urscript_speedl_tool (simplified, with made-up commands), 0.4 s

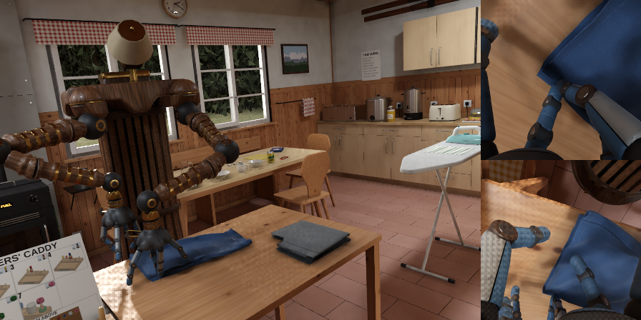R -556 597 1374, 1 100 0, 98 0 21, 50, tips 0 -35 179, 146 0 158, 0 35 179, -146 0 157. L -381 652 1241, 0 100 0, -56 0 83, 0, tips 0 5 180, 115 0 177, 1 -7 183, -116 0 176. Base. Camera 1481, -2 20 98, 100 10 0

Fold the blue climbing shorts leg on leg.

right: speedl(in_tool([0.000, 0.000, 0.000, 0.00, 0.00, 0.00]), a=5)
right: rq_move(190)
right: set_thumb([0.000, 0.000, 0.000])
right: set_index([0.000, 0.000, 0.000])
right: set_middle([0.000, 0.000, 0.000])
right: set_ring([0.000, 0.000, 0.000])
left: speedl(in_tool([-0.001, -0.020, -0.007, 0.00, 0.00, 0.00]), a=5)
left: rq_move(254)
left: set_thumb([0.000, 0.000, 0.000])
left: set_index([0.000, 0.000, 0.000])
left: set_middle([0.000, 0.000, 0.000])
left: set_ring([0.000, 0.000, 0.000])
set_base([0.000, 0.000, 0.000])
